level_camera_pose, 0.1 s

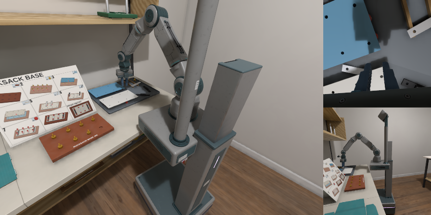R -244 514 1040, -8 99 11, 86 1 52, 21. Base. Camera 593, 5 56 83, 100 -8 0
R439629510492599511586501552021 B500500500

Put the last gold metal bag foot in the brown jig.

R442629527492599513586500552021
